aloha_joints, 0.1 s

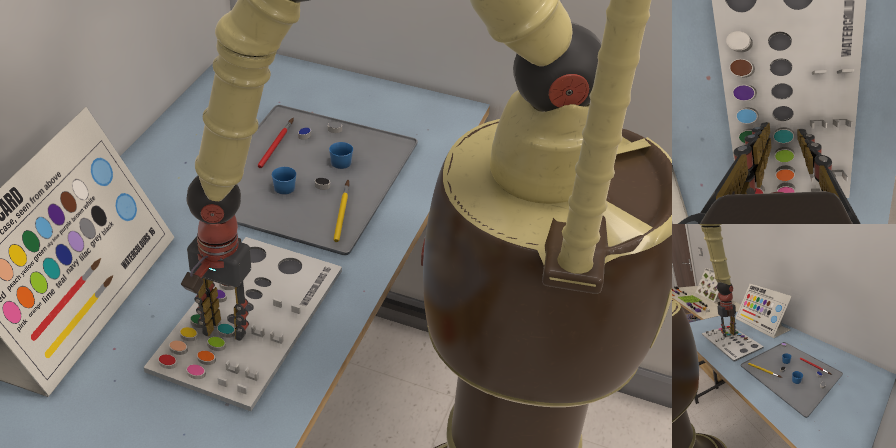R joints -15 36 46 84 0 14 116, 516 134 35, 0 0 -100, -98 18 0, 42. Torso joints 385. Base. Camera 63 1256 1284, 17 -74 -65, -97 -23 1
[-0.268, 0.631, 0.798, 1.471, -0.003, 0.236, 2.024, 0.32, 0.385, 0.000, 0.000, 0.000]

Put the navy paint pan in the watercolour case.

[-0.267, 0.626, 0.797, 1.474, -0.003, 0.238, 2.023, 0.32, 0.385, 0.000, 0.000, 0.000]
